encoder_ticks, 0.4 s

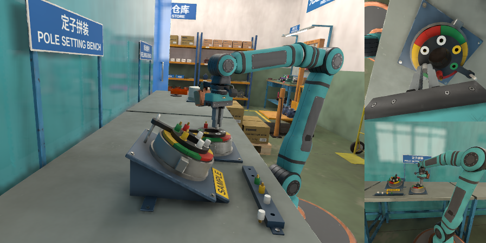R joints -45 -19 118 0 81 75, 342 286 97, -1 0 -100, 50 87 0, 13. Base. Camera 139 1194 321, 35 -91 -23, -93 -37 6
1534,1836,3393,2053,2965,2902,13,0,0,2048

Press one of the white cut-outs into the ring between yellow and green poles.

1536,1836,3399,2053,2959,2900,0,0,0,2048
